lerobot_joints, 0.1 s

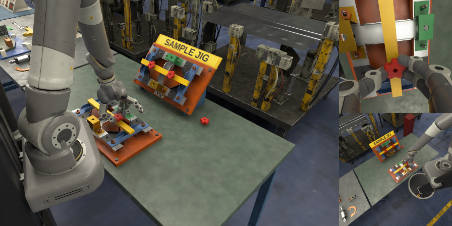R joints -27 17 29 139 -41 28 67, 303 288 119, 13 3 -99, 98 17 14, 26, tips 0 -26 175, 30 12 178, 0 23 177, -30 95 176. Torso joints 838. Base. Camera 105 -615 812, 35 72 -60, 90 -43 1
{"j1.pos": -26.6, "j2.pos": 16.7, "j3.pos": 28.6, "j4.pos": 138.8, "j5.pos": -40.6, "j6.pos": 28.0, "j7.pos": 67.0, "grip.pos": 17, "thumb_x.pos": 0.0, "thumb_y.pos": -26.3, "thumb_z.pos": 175.1, "index_x.pos": 30.3, "index_y.pos": 11.8, "index_z.pos": 178.1, "middle_x.pos": 0.0, "middle_y.pos": 22.8, "middle_z.pos": 177.2, "ring_x.pos": -30.3, "ring_y.pos": 94.5, "ring_z.pos": 176.1, "t1.pos": 837.9, "forward.pos": 0.0, "left.pos": 0.0, "turn_left.pos": 0.0}

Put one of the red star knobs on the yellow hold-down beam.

{"j1.pos": -34.6, "j2.pos": 17.2, "j3.pos": 22.5, "j4.pos": 136.8, "j5.pos": -39.0, "j6.pos": 32.1, "j7.pos": 89.7, "grip.pos": 7, "thumb_x.pos": 0.0, "thumb_y.pos": -3.7, "thumb_z.pos": 166.2, "index_x.pos": 30.3, "index_y.pos": -5.0, "index_z.pos": 170.9, "middle_x.pos": 0.0, "middle_y.pos": 4.9, "middle_z.pos": 171.2, "ring_x.pos": -30.3, "ring_y.pos": 94.2, "ring_z.pos": 176.3, "t1.pos": 837.9, "forward.pos": 0.0, "left.pos": 0.0, "turn_left.pos": 0.0}
